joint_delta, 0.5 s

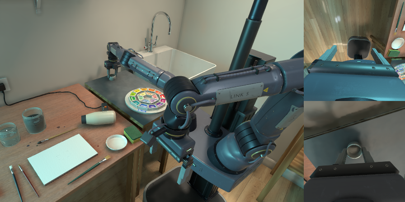R joints 74 63 -67 29 63 79 -10, 88 -848 33, 0 -8 -100, -100 2 0, 48. L joints -26 18 -3 92 -18 78 27, 427 126 279, 0 0 -100, 0 -100 0, 110. Torso joints 457. Base. Camera 715 363 720, -55 -63 -55, -79 60 10

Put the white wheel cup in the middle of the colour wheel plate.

R355402450786477449368497 L500500500501500499499500
